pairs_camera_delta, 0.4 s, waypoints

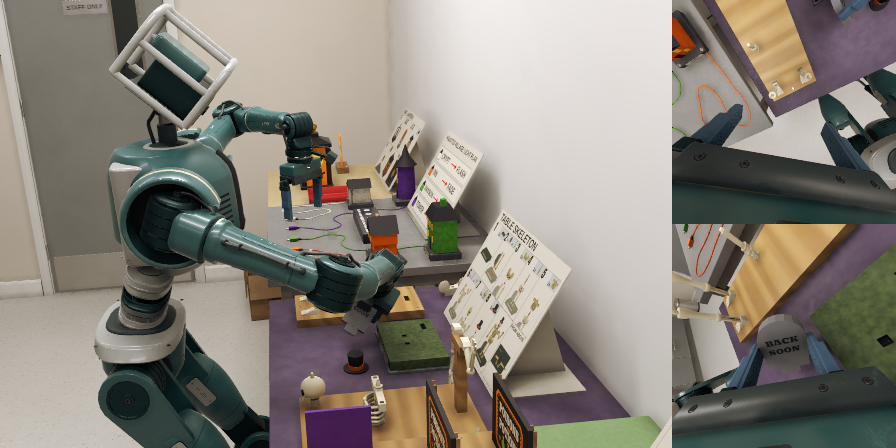R 61 201 1718, -21 53 82, 86 50 -10, 59. L -81 -39 1844, 5 95 30, -58 27 -77, 110. Base. Camera 775, -5 -95 -30

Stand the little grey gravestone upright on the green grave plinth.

R: position x=+22 y=-20 z=+0 rotation rx=+23.6 ry=+11.0 rz=-3.4 grip=-10 | L: position x=+0 y=+0 z=+0 | base forward=+0 left=+0 turn_left=+0.0
